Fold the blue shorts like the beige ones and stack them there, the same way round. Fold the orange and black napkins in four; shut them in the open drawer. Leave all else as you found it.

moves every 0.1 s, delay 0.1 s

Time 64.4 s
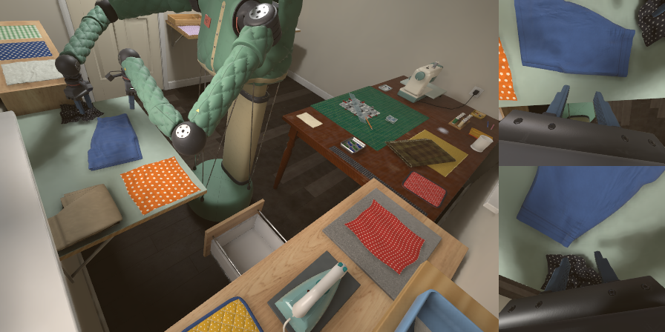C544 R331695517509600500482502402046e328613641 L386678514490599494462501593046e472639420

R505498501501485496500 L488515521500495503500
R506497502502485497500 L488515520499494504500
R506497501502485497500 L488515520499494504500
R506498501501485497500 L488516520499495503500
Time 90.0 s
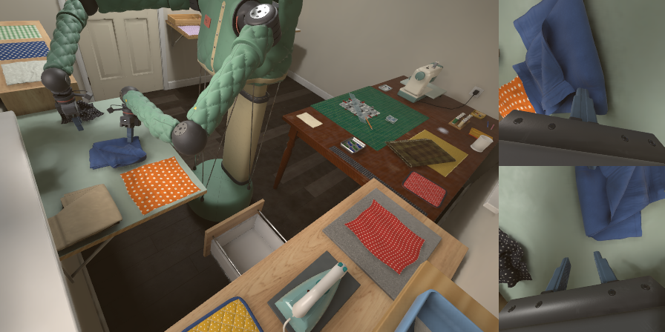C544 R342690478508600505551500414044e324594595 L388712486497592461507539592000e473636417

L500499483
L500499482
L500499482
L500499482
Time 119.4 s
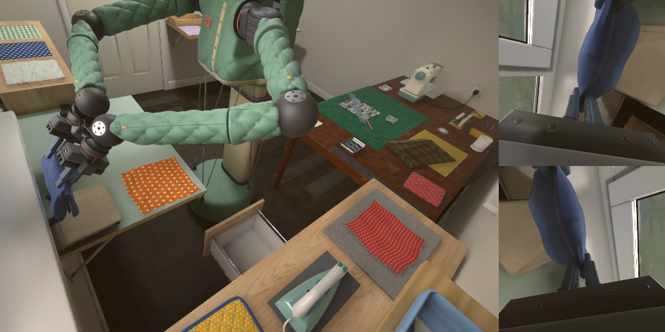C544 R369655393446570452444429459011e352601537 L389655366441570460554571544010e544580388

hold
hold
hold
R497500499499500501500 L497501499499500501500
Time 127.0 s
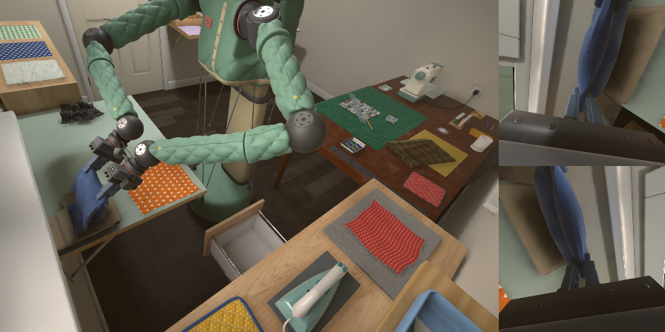C544 R383680404440562449450421463011e355618540 L404680377435562455547579540010e556596392

R489479493501500498500 L489479492501500498500
R488479493 L488479492
R488480492501500499500 L488479492501500498500
R487481491501500498500e503489491 L487481492
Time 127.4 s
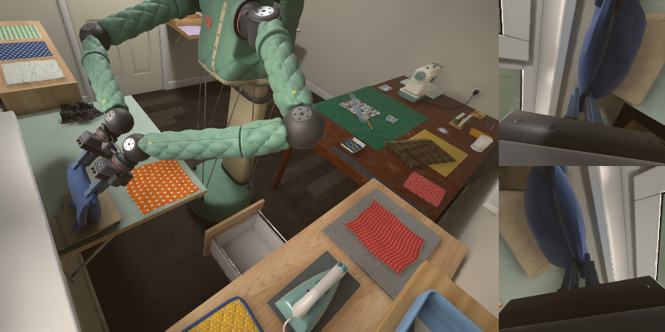C544 R378672400442564450449423462011e354613540 L399672373437564456549577541010e552592391

R487481491 L487482491501500499500
R485482491 L486483491
R485483490 L485482490
R484483490 L484483489
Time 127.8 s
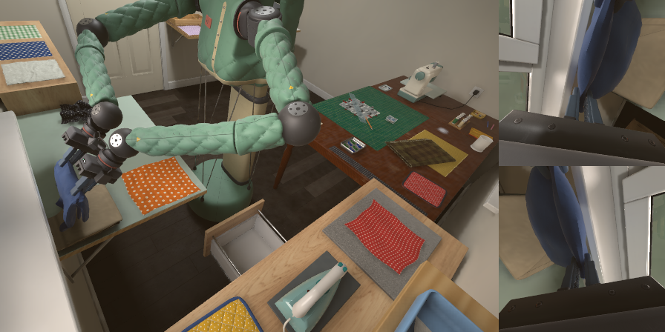C544 R372665395443565450447425461011e353608538 L393665368438566457550575542010e548588390

R485484490 L485485489
R487487492 L487487492
R491491495 L491490494
R496494498
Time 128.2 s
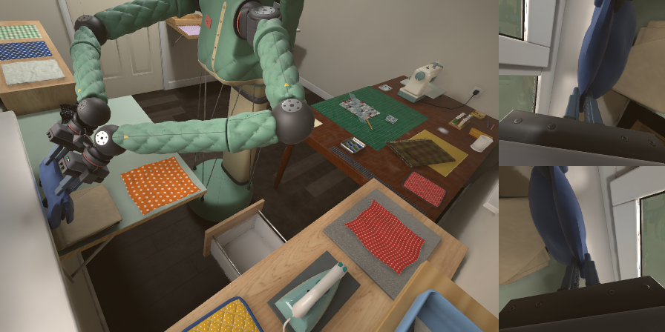C544 R366660390443566450447425461011e354605536 L387660364438566457550575542010e543586389

L499496500e489499499
hold
hold
R499502501 L500502502
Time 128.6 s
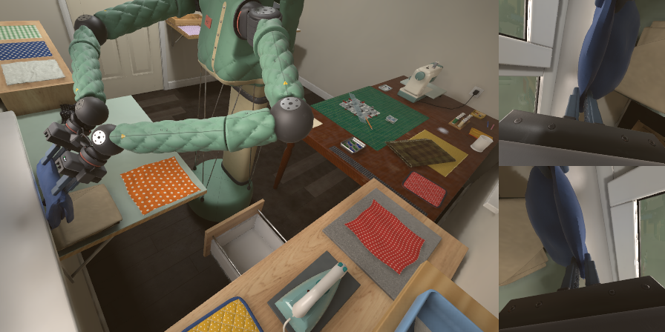C544 R365659390443565450447424461011e354605536 L386659363438565457550575542010e542585389

R498506501 L499506501499500500500
R498510500499500501500e508506492 L498510500
R498512500 L497512500498500501500
R498513500499500501500 L498513500
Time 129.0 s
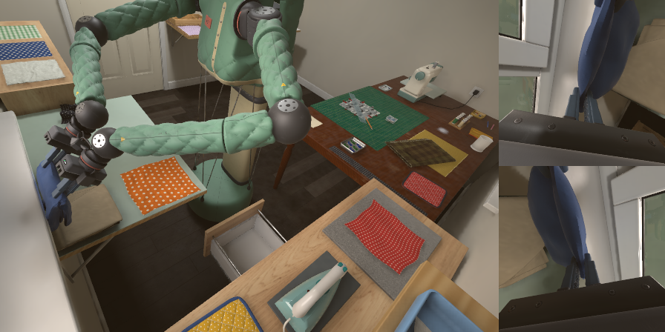C544 R364663389443565450448424462011e354606536 L385663362438565457550576542010e541587389

R499512501499500501500 L499513500498501501500
R499512501498500502500 L499512500
R499512500 L499512500499500502500
R499513500499500502500 L499513501499500502500
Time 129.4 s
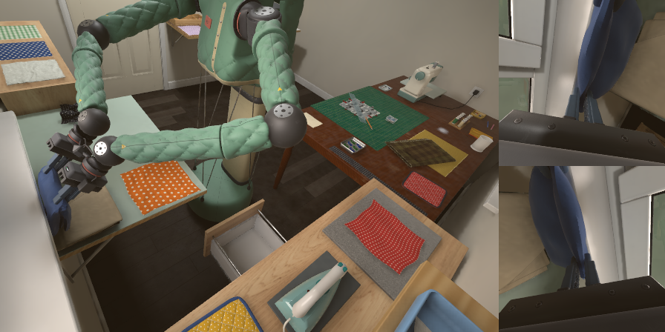C544 R364669389442563449449422463011e355609536 L385669362437563456549577540010e540591389

R499513501499500502500 L499513501498500502500
R498513501498501502500 L499513500498500502500
R498513501 L499513500498500502500
R499513501498500502500e511509492 L499513501498500502500e488511502
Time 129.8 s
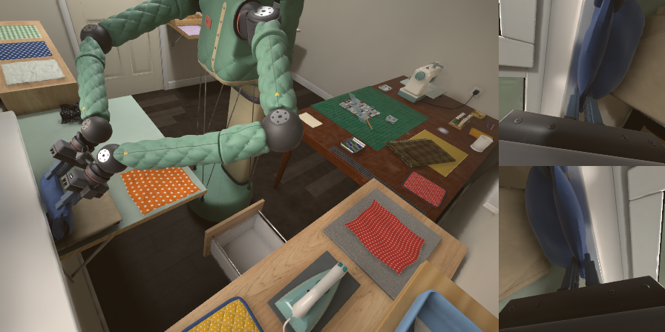C544 R363676388440561448451421464011e357613535 L384675361435561455547579539010e539595390

R499512501498500502500 L499512501e489511502
R499509501 L500509501499500501500e490511502
R500507502499500501500 L501507501499500501500e492511502
L500502501e491507501
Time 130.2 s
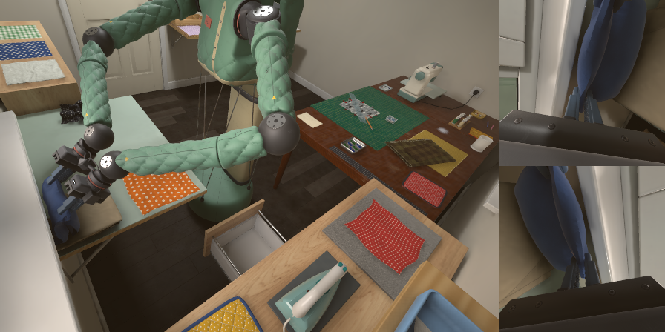C544 R362681388439559447452419465011e359615535 L384681361434559454545581538010e538599390

Le490503500
hold
R500498501
R500499501
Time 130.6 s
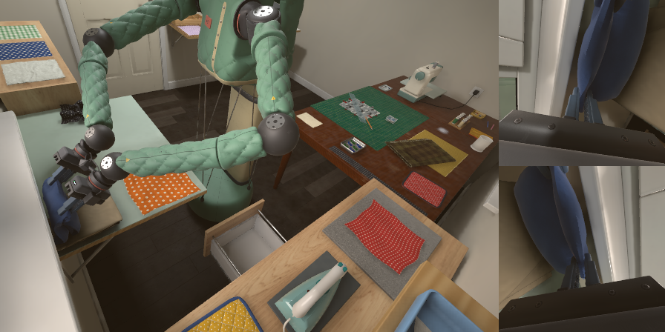C544 R362682388439558447453419466011e359616535 L383682361433559454545581538010e537599390

R501502502 L501502501
R502506503 L502506502
R504510503 L503510503499500501500
R505511504 L504511504
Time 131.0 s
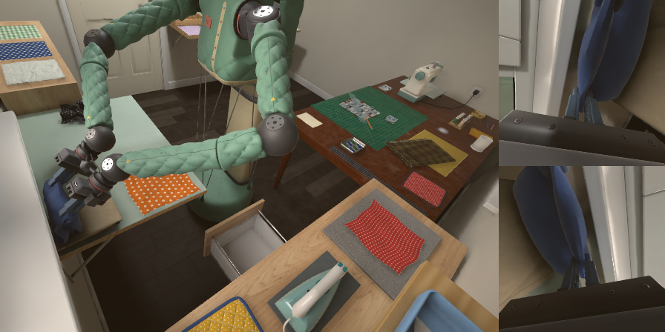C544 R363684388439558447453419466011e360617535 L384684361433558454545581538010e537600391

R506511505 L505511505
R506509506499500501500 L506508506
R507508507 L508508507
R508507508 L509507508499499501500
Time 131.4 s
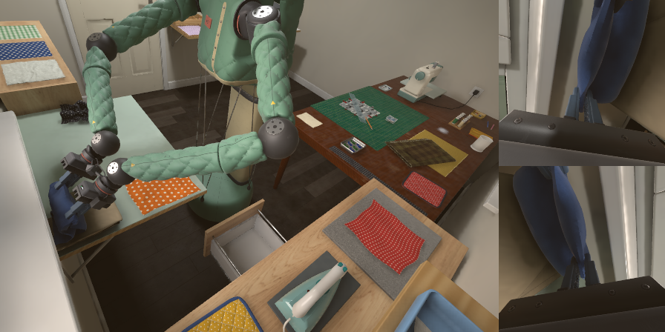C544 R365689390438558446453418466011e361620535 L386689363433558453544581537010e538603391

R510507509 L510507509
R511507510499501501500 L511506509
R511506510e507507496 L511505509
R511506510499500501500e506505497 L512506510
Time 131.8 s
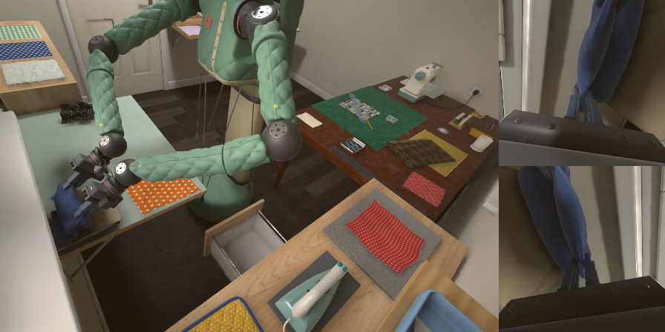C544 R369693393438557446453418467011e361623537 L390692366433557452544582537010e541606392

R511505509 L511506510499500501500
R510506510 L510505509
R510506510 L511507510499501501500
R511506510499500501500 L511506509
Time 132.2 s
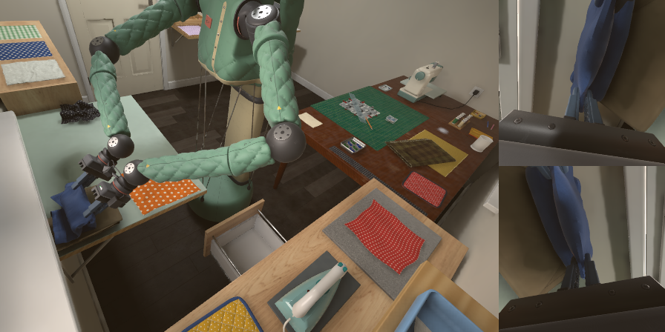C544 R373696396438556446454418467011e361625538 L395695370433556452543583537010e545608393

R511506509 L511506509499500501500
R510506509499500501500 L510505509
R510505509499501501500 L510505509499500501500
R510505509 L510505509499500501500
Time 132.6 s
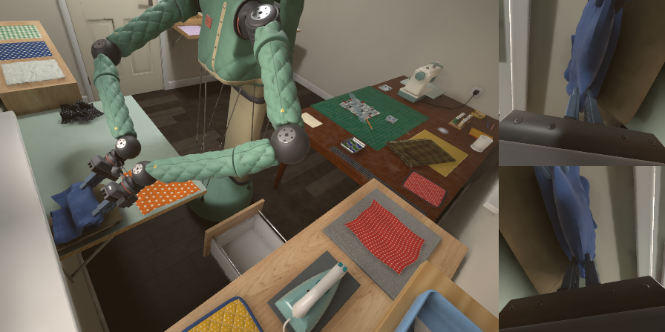C544 R378699400437555445455417468011e362628539 L399699373432555452542583536010e549610395

R511506509499500501500 L511506509499500501500
R510506509e505505497 L511506509
R511506509 L510505509e500504501
R510504509 L510505509
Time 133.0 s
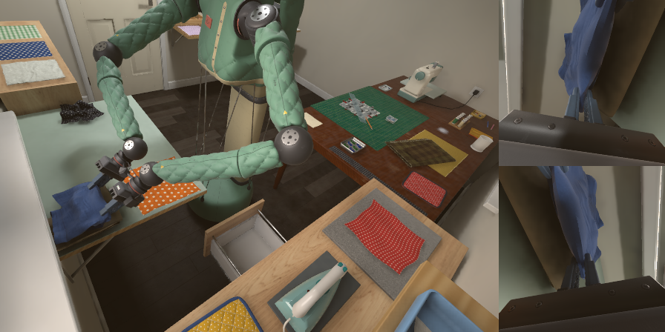C544 R382702403436554445456416469011e363630540 L403702376431554452541584535010e552612396

R509504508 L509504508
R506503506 L507503506
hold
L501499502
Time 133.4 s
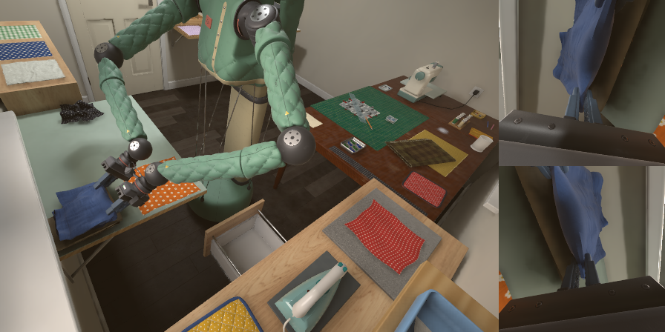C544 R385704405436554445456416468011e363632541 L406704379431554452541584535010e554612396

hold
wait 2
R503499503 L502499502
R505500504 L505501503
R506501504499500501500 L506502503
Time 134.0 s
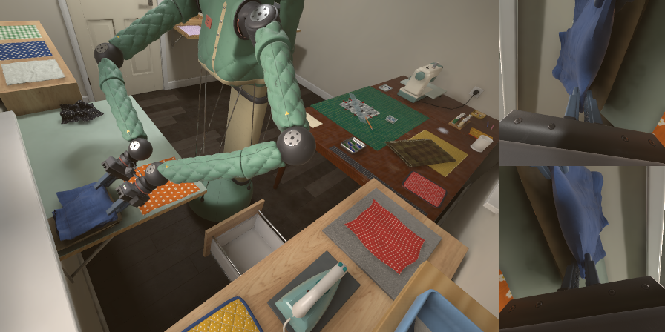C544 R386704406436554445456416468011e363632541 L407704379431554452541584535010e555613396

R505501503 L506502503499500501500
hold
R501499502
hold
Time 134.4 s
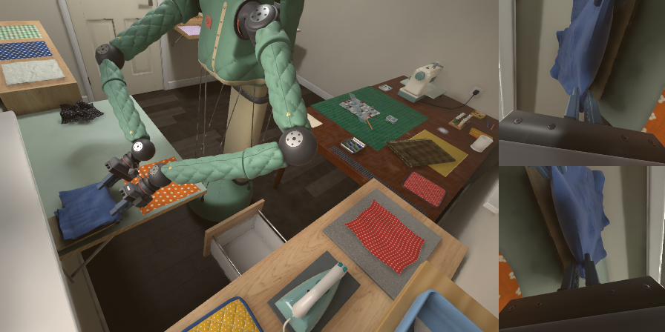C544 R387705406436553445456416469011e364633541 L409706380431553451541584535010e556613397

hold
R500498501500500500519 L500497501500500500520
hold
R501498501
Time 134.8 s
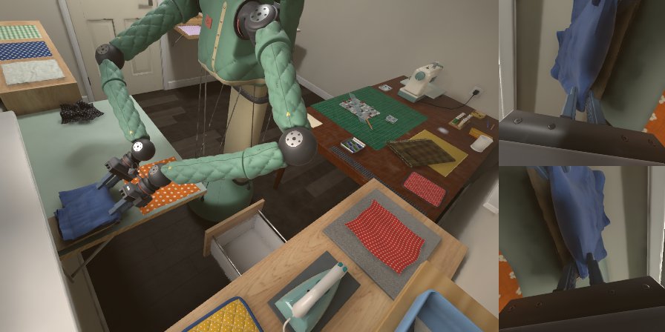C544 R387705406436554445456416469029e364633541 L408705379431553451541584535027e556613397

L501498502500500499500
hold
R500498502
L500498501
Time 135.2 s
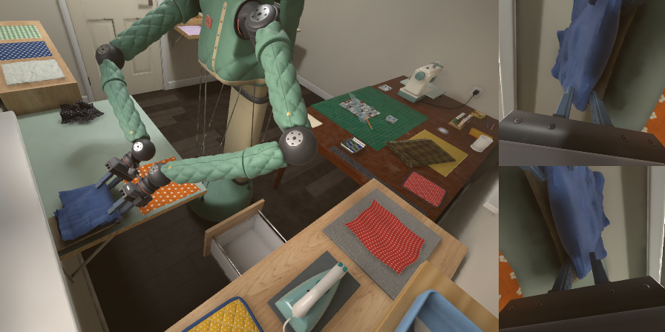C544 R388705406436554445456416469030e364633541 L409705379431554451541584535030e556613397

L500497501
hold
hold
hold
R505497504501500499500 L505498505
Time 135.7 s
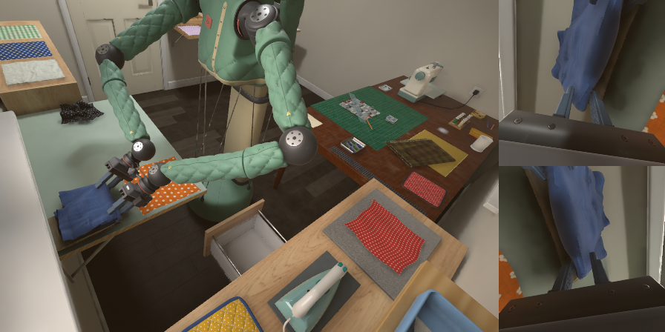C544 R388705406436554445456416469030e364633541 L409705379431554451541584535030e556613397

R510497508 L510497509
R515495512 L514496513
R517494514e502502499 L517495514
R518491514501500499500e501499498 L518492515501500499500
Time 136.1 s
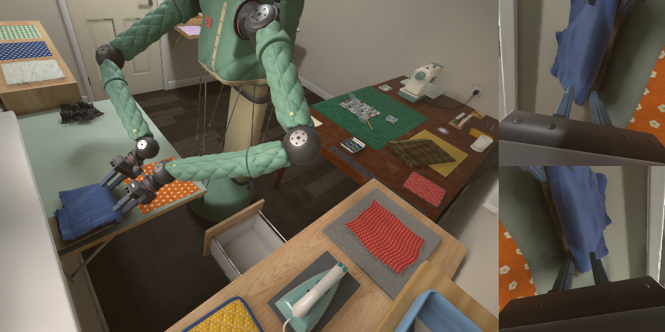C544 R392704410437555445455416468030e363634542 L413704383431554451541584535030e559612397

R518489514502500498500 L517489514502500497500
R514486512503500496500 L514486512502500496500
R509484510504500495500 L511484509503500495500
R502482508505500493500 L507482505505500493500
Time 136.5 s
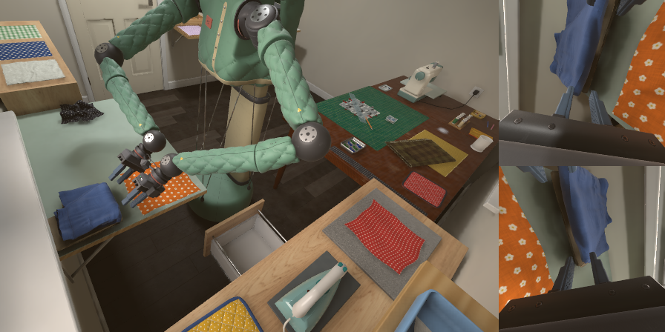C544 R398700415439559447452419465030e362633543 L419700388434558453545581537030e565608397

R499481508507499491500 L505480501507501491500e496477493
R497479507507500490500 L504479500508501490500
R497478507508500490500e492487501 L504477499508500489500
R497478508508500490500e492486501 L504478499508500489500
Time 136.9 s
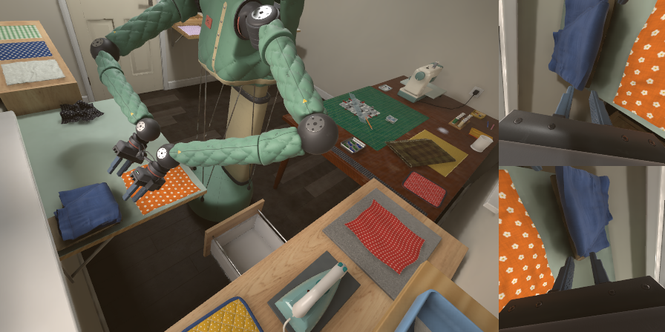C544 R398693417447571453443430458030e358630546 L422693388442571460555571545030e566599395

R496477508508500490500 L503478498508500490500
R497479509507500490500 L502479498508500490500
R496481508507499490500 L502481498507500490500
R493482507507499491500 L500482497506501491500
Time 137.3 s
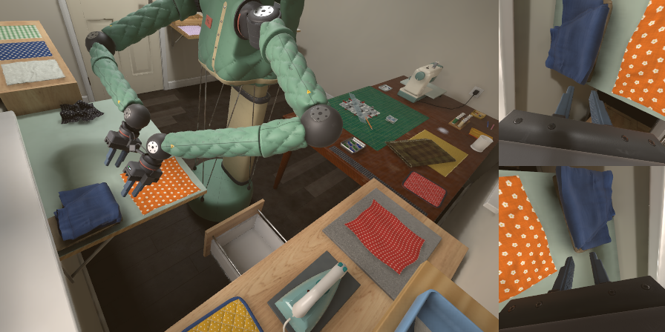C544 R397684420459583462434444450030e353624548 L423684387453582469564556552030e565591394

R490483506506500492500 L498483496506501492500
R488483506506500492500 L496483494506500492500
R486483505506500492500 L495483494506500492500
R483484505506500492500 L493483493506500492500
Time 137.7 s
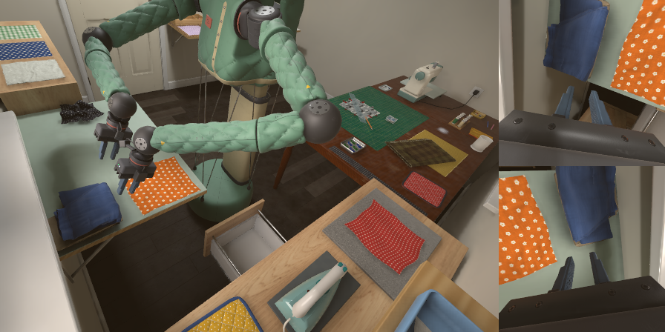C544 R392677422469590470428457445030e350621550 L422678384463590477570543556030e562587392

R483485504506500492500 L493484493506500492500
R485488504505500494500 L494488494505500493500
R490491503503500496500 L495491496503500495500
R495494502502500498500 L498494498
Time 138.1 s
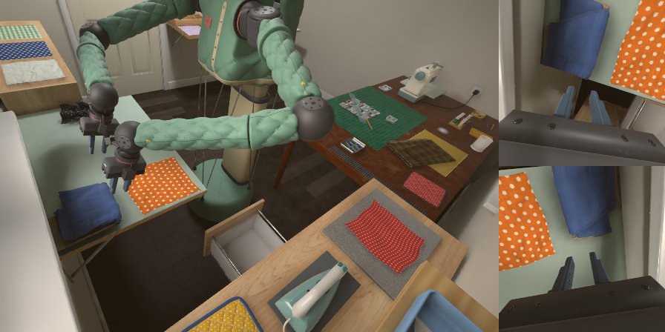C544 R385673423479595477425469442030e347618552 L419673381473595484574531559030e556584391

R499496501501500499500 L500496500501500499500
hold
hold
R508502509501500499506 L507502510500500499507
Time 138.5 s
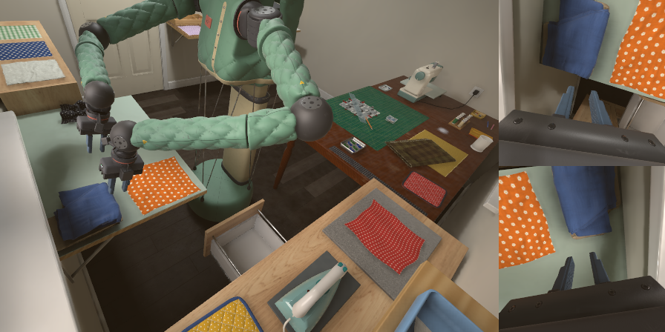C544 R385672423480596479424471441030e347617552 L419672380474596486575529560030e555584390

R516506517502500498500e502506500 L515506518501500497500
R524511524503500497500e503510502 L524510525502500496500e504502501
R528513526504500496500e504513503 L527513527503500495500
R529517527505500495500 L528516528503500494500
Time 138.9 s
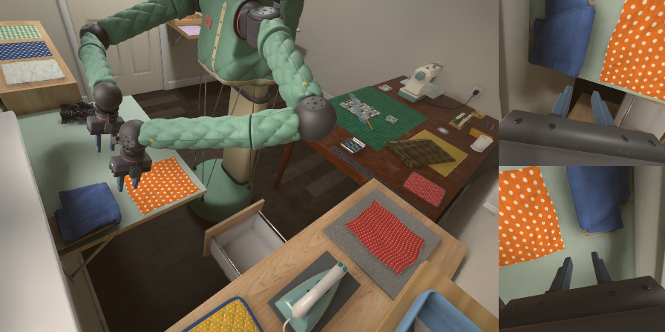C544 R392675430483597482423476441036e346619554 L425676388478597488576525560037e558584391

R528520525505500495500 L527519527503500494500
R526521524505500495500 L525521525503500494500
R524522522505500495500 L523521523503500494500
R523523520505500495500 L521523521503500493500
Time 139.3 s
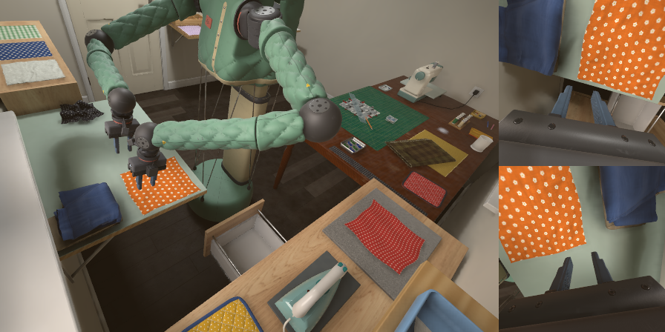C544 R403684440490599489422485439036e348626557 L436684398486599492578516561037e562586392

R522524519505500496500 L520524520503500494500
R519524517505500496500 L518524519503500494500e491508499
R518526516504500495500 L518525517503500494500e490508499
R516527514504500496500 L515526514503500495500e490509499
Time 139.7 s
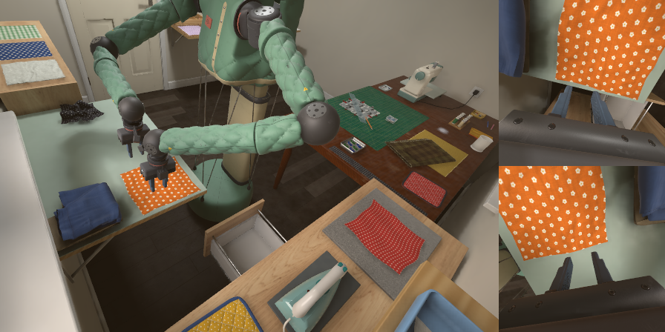C544 R411695447496600496421494439036e351633559 L444695406495600497579506562037e562588392

R514528513503500497500 L515528513502500496500e491512500
R512529511 L513529511e491512500
R511531510 L510530509
R508527507500500500500 L508527507
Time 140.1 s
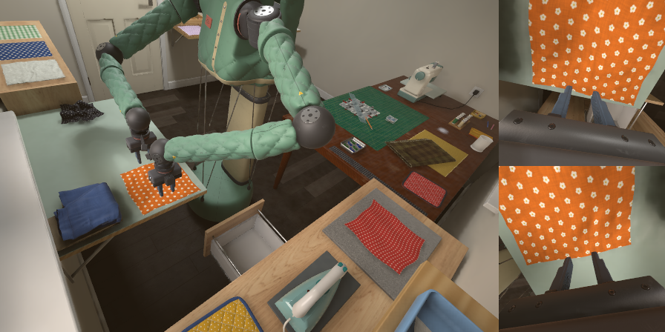C544 R417708452500600499421499438036e354640562 L450707410499600499579501562037e560592392

R505519504 L505520505500500500500
R502510503 L503510503
R501502502
L500498501500500500500
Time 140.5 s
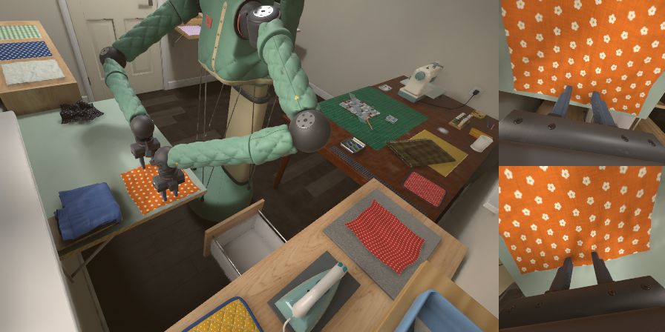C544 R419715453500600500421500438036e357645563 L452715412500600499579501562037e559595393

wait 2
R500499501 L500499501
R500501501 L500500501
R500502501 L500501501
R500501501 L500501501
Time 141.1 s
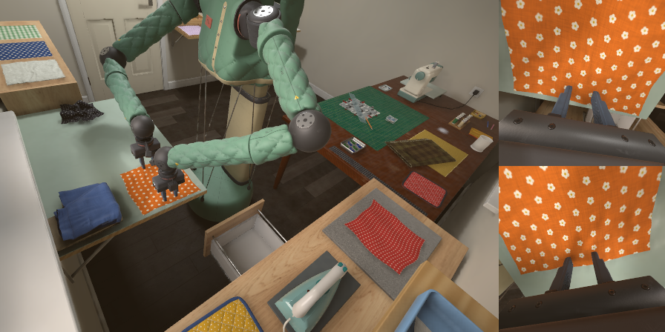C544 R419715453500600500421500438036e357645563 L451715412500600499579501562037e559596393

R500501502 L500501501
R501502502
R501502501 L501501502
R500501501 L501501502
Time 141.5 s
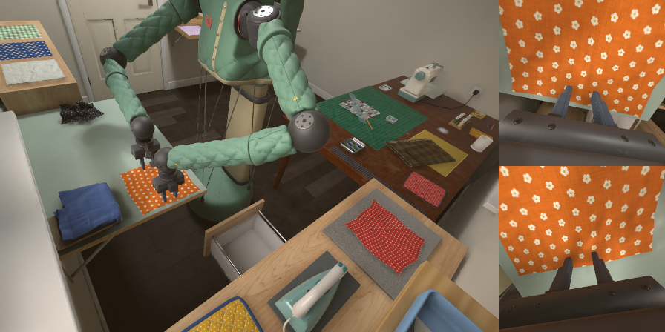C544 R419717453500600500421500438036e357646563 L451716412500600500579500562037e558596393

R500502501 L500501501
L500502501
hold
L500501501
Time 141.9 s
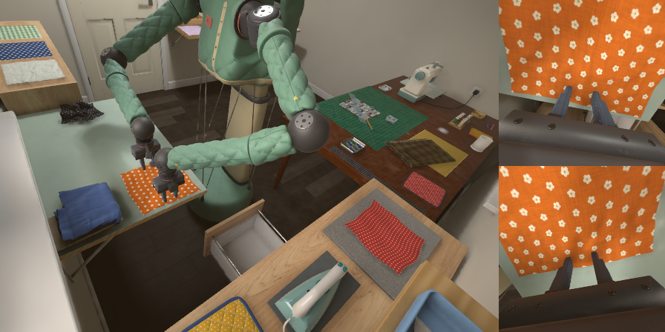C544 R419717453500600500421500438036e357646563 L451717412500600499579500562037e558596393

hold
hold
R500501502500500500497 L501501501500500500497
hold
hold
